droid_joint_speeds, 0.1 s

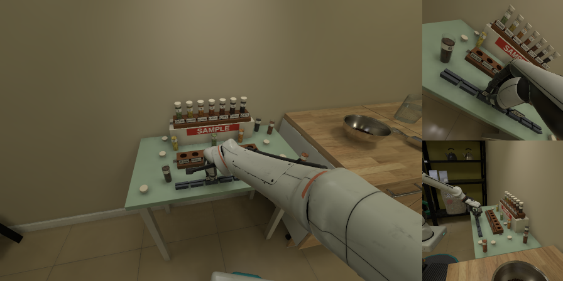R joints -29 -13 133 -26 23 21, 489 227 51, 6 2 -100, 95 31 7, 0, tips 21 56 176, 33 77 178, 9 77 178, -14 58 90, -30 56 81. Torso joints 355. Base. Head 7 38. Camera 26 168 614, 78 10 -62, 13 -99 0

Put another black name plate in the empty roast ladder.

[0.08, -0.13, -0.20, 0.28, 0.33, -0.52, 1.00, 0.000, 0.000, 0.000, 0.000, 0.000, 0.000, 0.000, 0.000, 0.000, 0.001, 0.000, -0.019, 0.005, 0.002, -0.016, 0.000, 0.000, 0.000, 0.00, 0.00, 0.00]
